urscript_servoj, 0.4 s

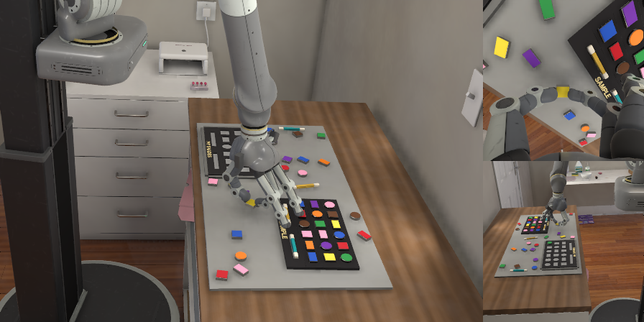R joints 29 47 9 121 -47 12 48, 490 -168 43, 8 -5 -100, 86 -51 10, 16, tips 0 -22 158, 30 109 169, 0 17 160, -30 110 168. Torso joints 926. Base. Camera 517 -1406 899, -4 86 -52, 99 10 8
servoj([0.5059, 0.8128, 0.1574, 2.1041, -0.8253, 0.2134, 0.8336])
rq_move(228)
set_thumb([0.000, -0.022, 0.158])
set_index([0.030, 0.109, 0.169])
set_middle([0.000, 0.017, 0.160])
set_ring([-0.030, 0.110, 0.168])
set_torso([0.926])
set_base([0.000, 0.000, 0.0000])

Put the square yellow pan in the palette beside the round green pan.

servoj([0.2849, 0.7763, 0.0978, 2.2185, -0.8913, 0.0995, 0.8131])
rq_move(252)
set_thumb([0.000, -0.021, 0.157])
set_index([0.030, 0.108, 0.169])
set_middle([0.000, 0.014, 0.159])
set_ring([-0.030, 0.108, 0.170])
set_base([0.000, 0.000, 0.0001])
